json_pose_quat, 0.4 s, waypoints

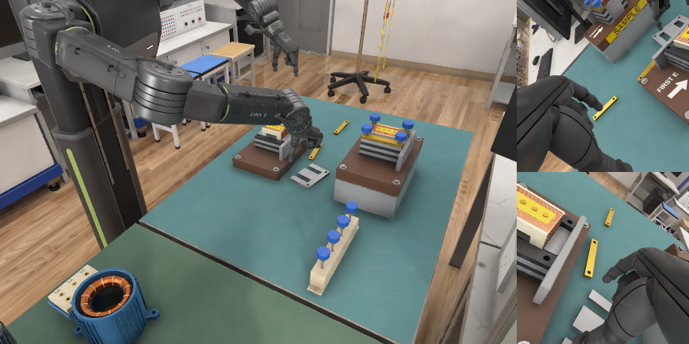R 564 -2 71, -12 3 -99, 44 90 -2, 47, tips 13 -1 104, 13 79 106, 5 37 62, -8 34 56, -18 33 50. L 454 289 183, 0 0 -100, -93 38 0, 46, tips 12 1 104, 13 -79 105, 5 -37 62, -9 -34 55, -18 -33 50. Base. Camera 708 -842 617, -25 77 -58, 96 28 -3
{"right": {"position": [0.564, -0.002, 0.071], "rotation": [0.061, -0.227, -0.972, -0.004], "gripper": 0.047, "thumb": [0.013, -0.001, 0.104], "index": [0.013, 0.079, 0.106], "middle": [0.005, 0.037, 0.062], "ring": [-0.008, 0.034, 0.056], "little": [-0.018, 0.033, 0.050]}, "left": {"position": [0.454, 0.289, 0.183], "rotation": [0.001, -0.559, 0.829, -0.001], "gripper": 0.046, "thumb": [0.012, 0.001, 0.104], "index": [0.013, -0.079, 0.105], "middle": [0.005, -0.037, 0.062], "ring": [-0.009, -0.034, 0.055], "little": [-0.018, -0.033, 0.050]}, "base": [0.000, 0.000, 0.000]}

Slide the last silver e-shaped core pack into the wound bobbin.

{"right": {"position": [0.590, -0.029, 0.033], "rotation": [0.075, -0.247, -0.966, -0.022], "gripper": 0.046}, "left": {"position": [0.453, 0.290, 0.182], "thumb": [0.013, 0.002, 0.104], "ring": [-0.009, -0.034, 0.054]}}
